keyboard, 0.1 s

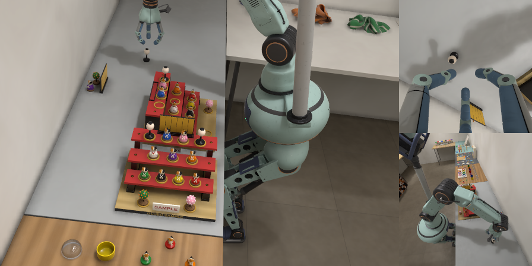R -105 942 1730, 1 100 -1, 15 -1 -99, 42, tips 0 -29 146, 26 15 147, -24 14 146. Base. Camera 1808, 7 63 77, 99 -11 0

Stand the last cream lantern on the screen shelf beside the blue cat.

> a3 f10 w10
